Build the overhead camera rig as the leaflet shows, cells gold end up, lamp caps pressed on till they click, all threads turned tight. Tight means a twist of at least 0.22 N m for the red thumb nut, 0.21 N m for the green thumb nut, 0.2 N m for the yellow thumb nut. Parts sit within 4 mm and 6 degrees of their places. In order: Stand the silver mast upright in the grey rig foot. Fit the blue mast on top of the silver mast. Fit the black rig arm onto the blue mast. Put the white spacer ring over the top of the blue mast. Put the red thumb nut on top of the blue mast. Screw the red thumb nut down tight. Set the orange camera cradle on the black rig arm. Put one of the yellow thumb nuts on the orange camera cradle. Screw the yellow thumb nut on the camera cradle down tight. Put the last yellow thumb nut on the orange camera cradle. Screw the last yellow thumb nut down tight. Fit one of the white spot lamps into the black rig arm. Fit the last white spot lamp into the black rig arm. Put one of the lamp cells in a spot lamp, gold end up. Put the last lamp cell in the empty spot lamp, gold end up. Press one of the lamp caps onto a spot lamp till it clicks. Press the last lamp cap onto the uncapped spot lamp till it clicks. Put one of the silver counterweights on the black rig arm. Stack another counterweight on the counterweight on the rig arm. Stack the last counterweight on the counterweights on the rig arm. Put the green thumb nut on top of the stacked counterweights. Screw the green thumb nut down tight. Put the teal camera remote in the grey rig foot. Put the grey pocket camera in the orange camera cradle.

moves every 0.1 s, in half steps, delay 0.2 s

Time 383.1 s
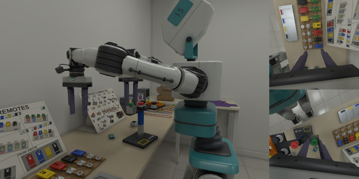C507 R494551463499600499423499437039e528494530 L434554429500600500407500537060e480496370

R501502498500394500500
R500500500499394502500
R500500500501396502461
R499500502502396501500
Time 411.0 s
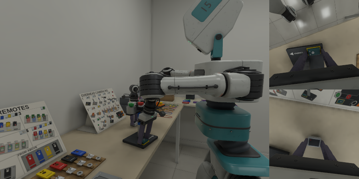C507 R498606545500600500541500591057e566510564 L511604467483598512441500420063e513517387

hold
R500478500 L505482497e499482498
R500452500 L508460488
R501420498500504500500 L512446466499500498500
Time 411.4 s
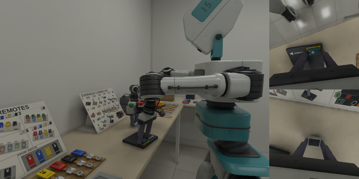C507 R499605545500600500541500591057e566510564 L511604467484598512441500420063e513517387

R503402497500506500500e514454502 L517440445497500495500
R506392494500508500500 L518444426495500494500
R511392491501508498500 L520452414494500494500
R514396488501508498500 L521458410494500492500
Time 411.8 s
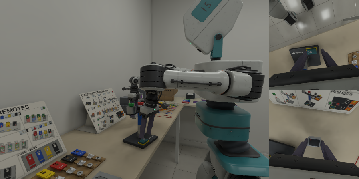C507 R499587545499600500544500590057e569503565 L514592458485598511441500420063e513510380

R517398484498508499500 L520462408494500492500
R524400476498508499500 L518464405492500491500
R535406469501508498500 L519466403492500491500
R546420458501508498500 L519468403494500492500e542480417
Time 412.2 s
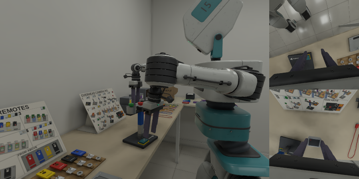C507 R502564541499600499550501587057e574495565 L518583438490599508441500420063e516504361

R560436447500508500500e530470503 L519470403494500492500
R571458440500508500500e534476506 L519470403492500491500
R577478433499508498500e529484507 L518470405492500491500
R577496431499508498500 L515474417494500494500
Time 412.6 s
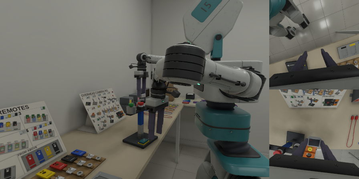C507 R513547531499600500555500584057e579488566 L522575417496600504441501420063e525501342

R572506434499506498500 L511478430
R554520452498504499500 L508486452497500497500
R532532470 L504492474
R512530487
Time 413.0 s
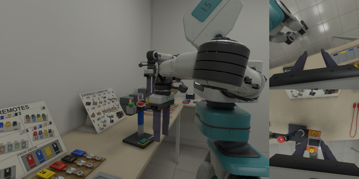C507 R531548516499600500559500580057e586486567 L525570399500600501440500420063e539502325

R503520497
R500510500 L500500500
R500504500
hold
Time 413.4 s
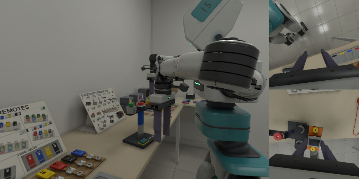C507 R532552514500600499560501580057e586487568 L525569398500600500440500420063e540502324

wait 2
R498500499
R498504501502500499500
R498508501
R500510500
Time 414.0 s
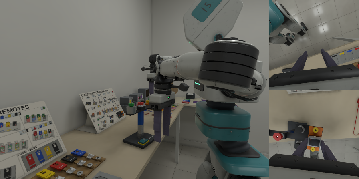C507 R532553514500600500560501580057e585487568 L525569398500600500441500420063e540502324

R502512501
R502512501
R500510500
R500510500
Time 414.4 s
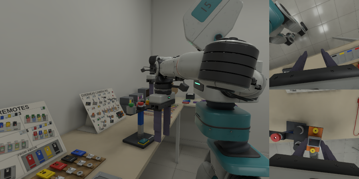C507 R532555515500600501560499580057e585488568 L525569398500600500441500420063e540502324

R500508500
hold
hold
R500502500500498500510
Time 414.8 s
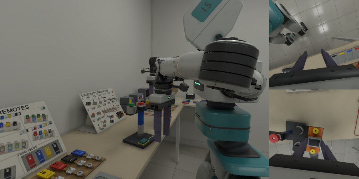C507 R532557515500600500560500580057e584489568 L525569398500600500441500420063e540502324

R500502500500498500509
hold
hold
R500486500
R500464500
